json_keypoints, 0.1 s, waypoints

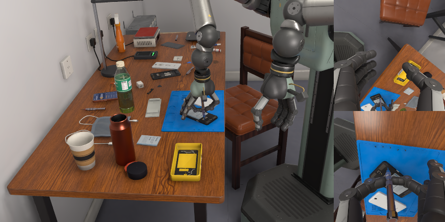R 466 -101 62, -4 -9 -100, 93 -36 0, 5, tips 0 -13 129, 23 81 144, 0 10 131, -23 81 144. L 472 292 216, 18 0 -98, 98 -2 18, 52, tips 0 36 145, 23 -34 146, 0 -34 146, -23 -34 146. Base. Camera 1056 971 770, -33 -80 -49, -90 42 -8
{"right": {"points": [471.1, -90.4, 181.1, 454.7, -96.8, 61.8, 478.0, -105.8, 61.7], "thumb": [0.0, -12.9, 129.0], "index": [23.0, 81.0, 144.3], "middle": [0.0, 9.8, 130.7], "ring": [-23.0, 81.0, 144.3]}, "left": {"points": [450.3, 291.4, 334.0, 507.8, 291.3, 222.6, 436.6, 292.4, 209.4], "thumb": [0.0, 35.9, 145.2], "index": [23.0, -34.2, 146.4], "middle": [0.0, -34.3, 146.5], "ring": [-23.0, -34.5, 146.2]}, "base": [0.0, 0.0, 0.000]}

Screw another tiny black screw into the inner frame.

{"right": {"points": [470.9, -88.4, 181.0, 457.0, -97.0, 61.7, 475.7, -104.3, 61.8], "thumb": [0.0, 8.3, 113.0], "index": [23.0, 81.5, 143.9], "middle": [0.0, -23.2, 99.6], "ring": [-23.0, 81.5, 143.9]}, "left": {"points": [450.3, 291.1, 334.1, 507.7, 291.4, 222.7, 436.5, 291.8, 209.5], "thumb": [0.0, 36.0, 145.1], "index": [23.0, -34.3, 146.3], "middle": [0.0, -34.0, 146.6], "ring": [-23.0, -34.3, 146.7]}, "base": [0.1, 0.0, 0.000]}
